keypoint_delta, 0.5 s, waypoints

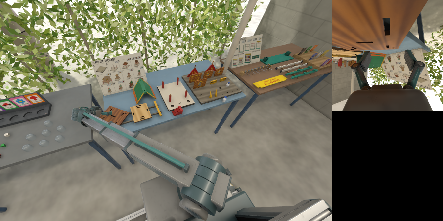R -468 794 611, 28 70 65, -92 0 40, 84. Base. Camera 832, 0 79 61, 100 0 0

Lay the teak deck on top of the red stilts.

R500523501499503499498503497
